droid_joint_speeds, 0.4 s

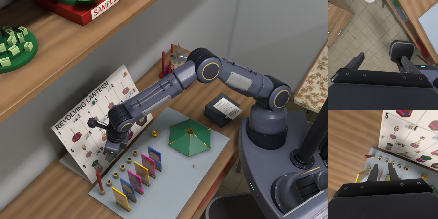R joints -16 60 -4 54 -27 60 -139, 680 -99 205, 26 -8 -96, -29 -96 0, 28. L joints 13 4 -9 88 -18 82 -20, 373 428 374, 0 0 -100, 0 -100 0, 110. Torso joints 577. Base. Camera 603 616 1257, -11 -64 -76, -99 15 1

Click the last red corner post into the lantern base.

[0.02, 0.64, 0.17, -1.08, 0.02, 0.37, -0.53, 0.74, 0.00, 0.00, 0.00, 0.00, 0.00, 0.00, 0.00, 0.00, 0.000, 0.000, 0.000, 0.000]
